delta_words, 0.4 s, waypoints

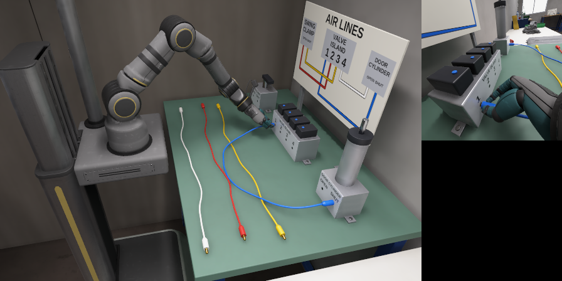R 232 608 972, 72 64 27, 21 18 -96, 1, tips 13 29 103, 13 48 105, 6 37 53. Base. Camera 655, 0 58 82, 100 0 0

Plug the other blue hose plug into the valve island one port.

R right 10 up 1 away 3 tipaway 0 close 1t505535480i508465477m500500500 B500500500
